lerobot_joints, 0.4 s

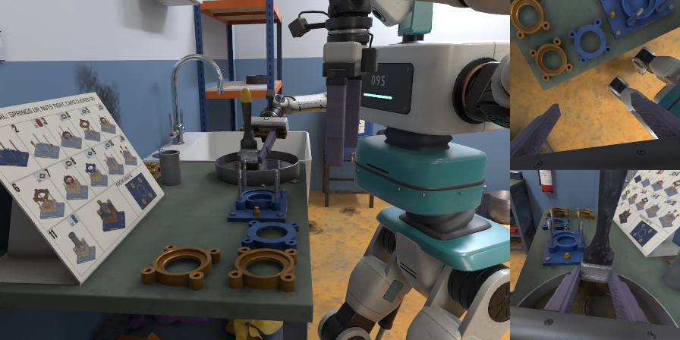R joints 113 126 -122 132 -55 47 -62, 346 -287 72, 57 70 -44, 77 -64 -1, 50. L joints 121 46 -87 122 122 -99 39, 319 163 186, 0 0 -100, -65 -76 0, 128. Torso joints 303. Base. Camera 648 726 331, -28 -92 -27, -95 30 -2
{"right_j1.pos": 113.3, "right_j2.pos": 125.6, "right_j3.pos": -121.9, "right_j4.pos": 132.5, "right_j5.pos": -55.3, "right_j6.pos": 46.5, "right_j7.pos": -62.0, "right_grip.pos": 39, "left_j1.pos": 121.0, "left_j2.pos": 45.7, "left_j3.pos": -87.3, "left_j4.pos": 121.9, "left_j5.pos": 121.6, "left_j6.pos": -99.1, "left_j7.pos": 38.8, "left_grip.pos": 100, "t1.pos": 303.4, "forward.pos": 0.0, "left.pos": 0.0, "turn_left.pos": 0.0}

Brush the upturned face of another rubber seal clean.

{"right_j1.pos": 118.3, "right_j2.pos": 116.6, "right_j3.pos": -125.2, "right_j4.pos": 120.5, "right_j5.pos": -49.5, "right_j6.pos": 48.0, "right_j7.pos": -66.8, "right_grip.pos": 31, "left_j1.pos": 121.1, "left_j2.pos": 45.7, "left_j3.pos": -87.3, "left_j4.pos": 122.0, "left_j5.pos": 121.6, "left_j6.pos": -99.1, "left_j7.pos": 38.8, "left_grip.pos": 100, "t1.pos": 303.5, "forward.pos": 0.0, "left.pos": -0.1, "turn_left.pos": 0.0}
